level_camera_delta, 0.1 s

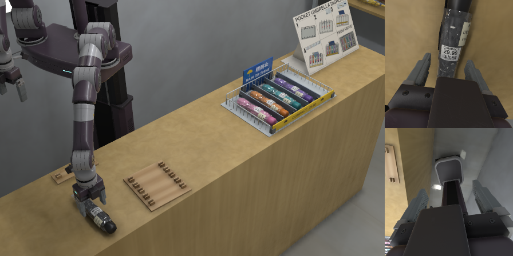R -700 1069 1517, 0 100 0, -88 0 47, 94. L -360 1280 1131, 1 100 1, -76 1 -66, 72. Base. Camera 2277, 0 63 77, 100 1 0

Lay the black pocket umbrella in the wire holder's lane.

R500500500 L499517499499500500500 B500500500
